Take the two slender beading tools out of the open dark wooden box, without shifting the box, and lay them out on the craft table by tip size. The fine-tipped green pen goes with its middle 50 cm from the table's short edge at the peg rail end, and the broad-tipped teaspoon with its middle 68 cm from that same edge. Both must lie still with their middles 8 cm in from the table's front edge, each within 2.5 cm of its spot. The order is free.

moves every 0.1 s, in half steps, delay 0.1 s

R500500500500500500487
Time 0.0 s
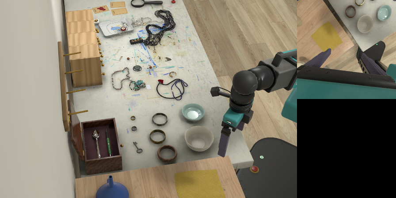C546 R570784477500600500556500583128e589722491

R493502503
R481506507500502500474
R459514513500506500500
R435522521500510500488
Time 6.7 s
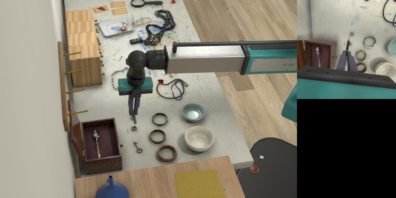C546 R487818541493600498598507518009e514750543

R575504580
R575506580503500496500
R574508578
R574508578
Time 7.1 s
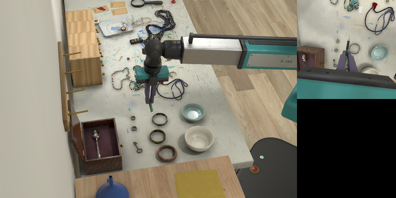C546 R503819558495600499598505518009e530751558

R575508580501500496500
R575508580
R575508580501500496500
R576508578
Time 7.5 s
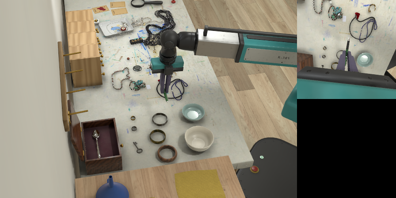C546 R519821575496600499598504518009e545752573

R576508578503500496500
R573508580
R573508580
R576510578501500496500
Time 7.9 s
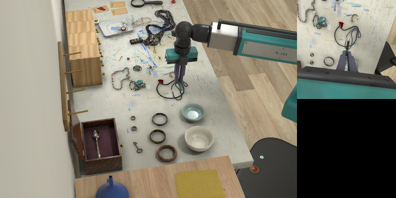C546 R534822591498600500598502518009e560754587

R576512578
R574514578
R572524578
R566534573
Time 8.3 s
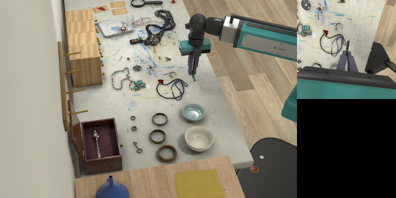C546 R550825608499600499598501518009e574756601

R556548561
R544558548
R529562532
R515558517502500498500
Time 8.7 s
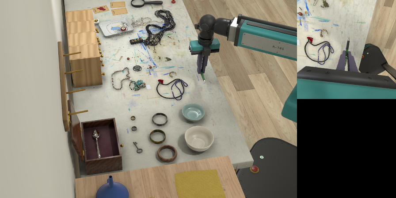C546 R563837622499600499598501518009e586764611

R505550507
R502540502
R500528500
R500516500
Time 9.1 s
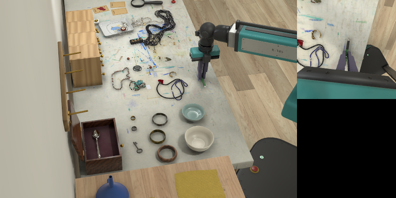C546 R564846623500600500598500519009e587774613

hold
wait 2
R500500498500500500517
hold
R500500500
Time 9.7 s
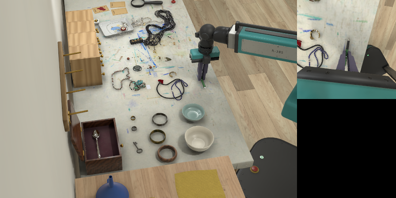C546 R565848623500600500598500518009e587775612

hold
hold
hold
R500492500
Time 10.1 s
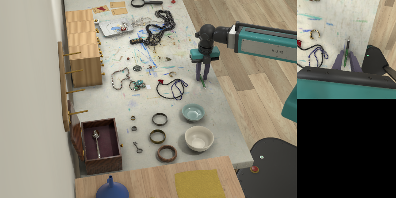C546 R565848623500600500598500518026e587775612

R500480500
R496458497
R491434492
R478422476
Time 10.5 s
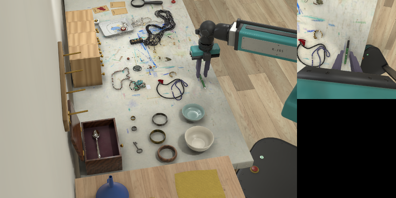C546 R564842623500600500598500518026e587771612

R457424456
R439438441500500502500
R429456429497500506500
R422472423497498506495
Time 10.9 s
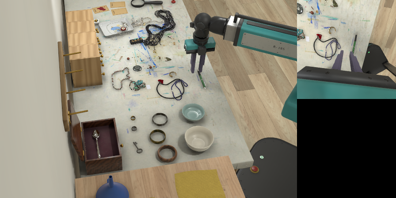C546 R554827613499600500598501518026e580759605

R421482421499498508500
R419488421499500508500
R421490419496500509500
R419492421496500509500
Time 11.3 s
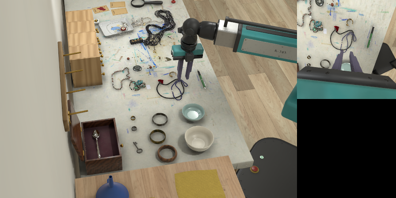C546 R537823595494600499598506519024e567755592

R421492421496500511500
R419492421498500512500
R421492419498500512500
R419492419496498511500
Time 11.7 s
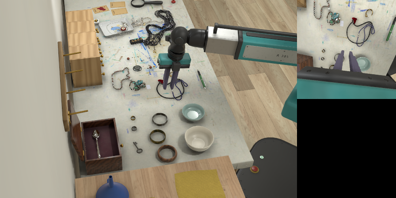C546 R519821578487599498597514519021e555754579

R419492421496498511500
R419492421496500509500
R421492421498500510500
R421492421498500510500
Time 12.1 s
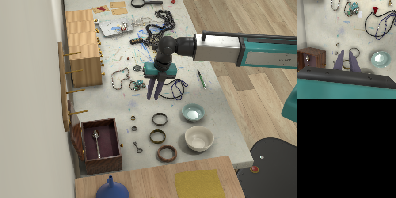C546 R502820561480598496596521519021e542753566

R421492421496498509500
R421494421496498509500
R419496419498500510500
R421498419499500508500
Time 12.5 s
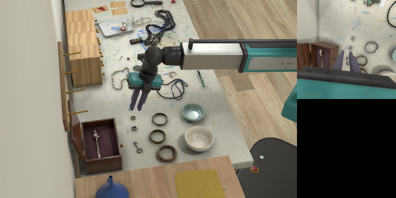C546 R484818543474596495594527519021e529752552

R421500421499500506500
R421502421
R423506421
R428510426
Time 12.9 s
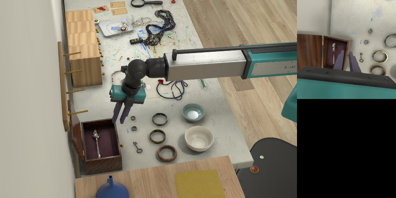C546 R467818526471595495594530519021e514753536

R437510434
R452508451
R469506468
R484504485498500502500
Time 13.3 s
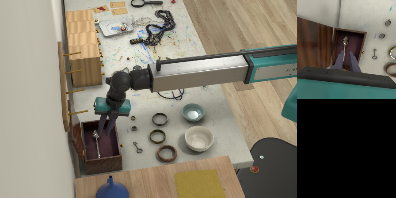C546 R455821513471595495594530519021e500755523

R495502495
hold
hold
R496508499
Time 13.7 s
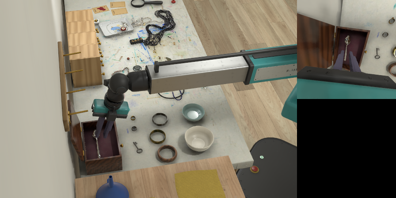C546 R453821512470595494593530519021e499755522

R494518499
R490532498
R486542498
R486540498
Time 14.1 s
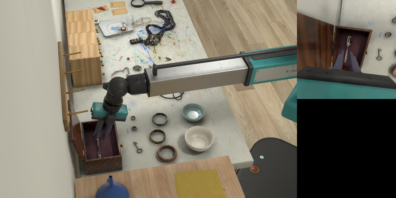C546 R452826511470595494593530519021e498759522

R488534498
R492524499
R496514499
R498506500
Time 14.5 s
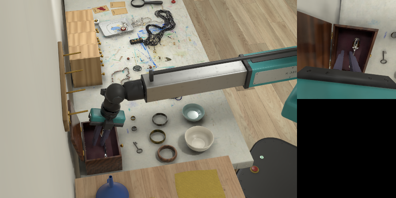C546 R450832511470595494593530519021e495765521

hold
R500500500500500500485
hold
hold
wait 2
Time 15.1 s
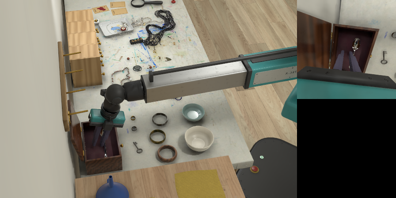C546 R450833511470595494593530519015e495766521

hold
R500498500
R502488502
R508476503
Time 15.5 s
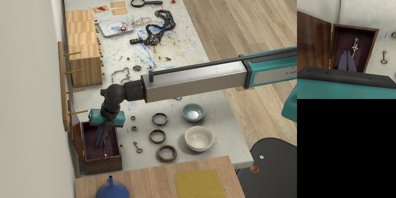C546 R450833511470595494593530519002e495766521

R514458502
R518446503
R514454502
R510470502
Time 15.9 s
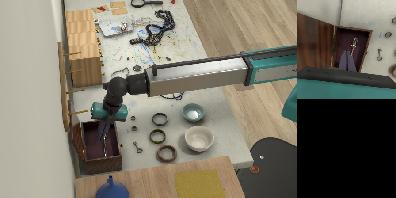C546 R453824512470595494593531519002e497759522

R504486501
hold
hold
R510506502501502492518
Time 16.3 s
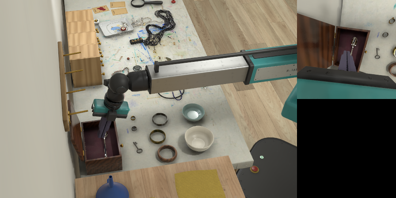C546 R453821512470595494593531519002e499755522

R520512502503506484500
R520526500504508478500
R516538499504508476500
R506546501503504484500
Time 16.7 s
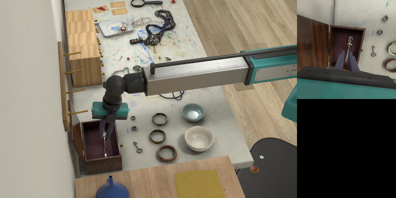C546 R457824512479598496597521516017e495756520

R498544500
R496532499
R496520499
R498510500
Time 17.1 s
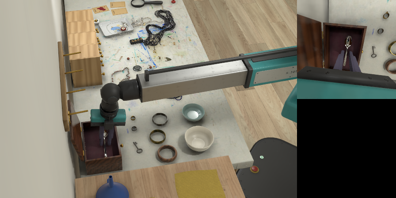C546 R457833512486599498598514514020e491763519

hold
hold
R500498500500500500486
hold
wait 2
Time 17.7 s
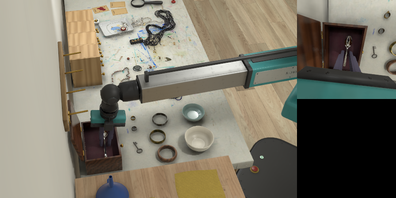C546 R457834512486599498598514514020e491764519

hold
hold
R500494500
R502482500
R506464501
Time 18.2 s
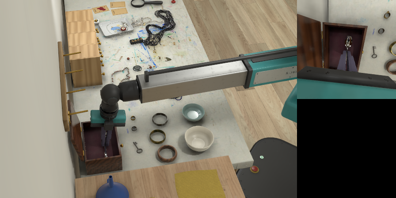C546 R457834512486599498598514514006e491764519

R508448501
R508446501
R506460501
R504478501
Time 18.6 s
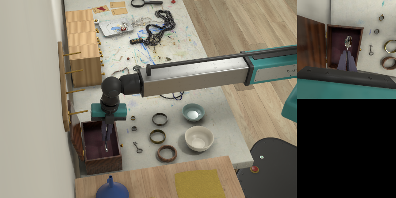C546 R458824512486599498598514514006e492755520

hold
hold
hold
R506498511
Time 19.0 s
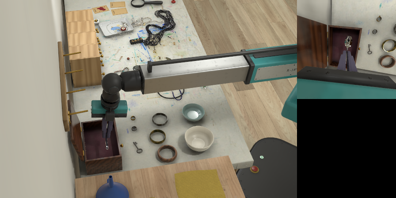C546 R459821512486599498598514514006e493753520

R514494525
R528490546
R541488566
R551488580
